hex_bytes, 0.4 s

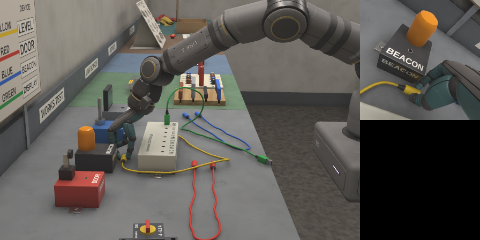R -125 416 1060, 15 97 -19, -94 20 28, 1, tips 13 33 104, 13 54 104, 6 37 55. Base. Camera 1290, 0 29 96, 100 -1 0

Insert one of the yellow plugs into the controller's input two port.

6D8883780800800800FFF8008008008008008008008017ED800800800
